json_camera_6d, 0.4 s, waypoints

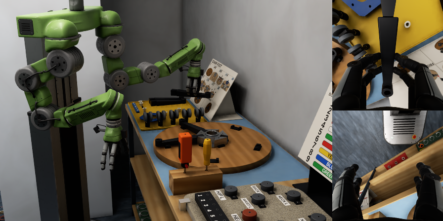R -206 201 1688, 1 95 32, 32 -30 90, 126, tips 18 -74 147, 18 74 147, -18 74 147, -18 -74 147. L 149 -100 2278, -4 94 34, 34 -31 89, 24, tips 19 20 146, 18 -20 146, -18 -18 145, -18 19 145. Base. Camera 782, -1 -95 -32
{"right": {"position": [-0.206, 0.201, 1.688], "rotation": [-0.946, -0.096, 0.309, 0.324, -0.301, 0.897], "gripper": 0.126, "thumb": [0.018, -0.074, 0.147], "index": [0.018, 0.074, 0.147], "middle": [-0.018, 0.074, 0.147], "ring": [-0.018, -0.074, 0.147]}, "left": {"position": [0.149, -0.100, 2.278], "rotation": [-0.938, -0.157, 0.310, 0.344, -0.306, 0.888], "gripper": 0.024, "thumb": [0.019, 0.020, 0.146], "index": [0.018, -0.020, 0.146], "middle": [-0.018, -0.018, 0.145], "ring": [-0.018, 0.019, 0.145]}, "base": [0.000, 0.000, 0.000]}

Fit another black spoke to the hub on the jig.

{"right": {"position": [-0.206, 0.201, 1.687], "rotation": [-0.946, -0.094, 0.310, 0.324, -0.303, 0.896], "gripper": 0.126, "thumb": [0.018, -0.074, 0.147], "index": [0.018, 0.074, 0.147], "middle": [-0.018, 0.074, 0.147], "ring": [-0.018, -0.074, 0.147]}, "left": {"position": [0.195, -0.062, 2.134], "rotation": [-0.766, -0.251, 0.591, 0.641, -0.243, 0.728], "gripper": 0.009, "thumb": [0.019, -0.011, 0.130], "index": [0.018, 0.022, 0.121], "middle": [-0.018, 0.022, 0.122], "ring": [-0.018, -0.020, 0.123]}, "base": [0.000, 0.000, 0.000]}
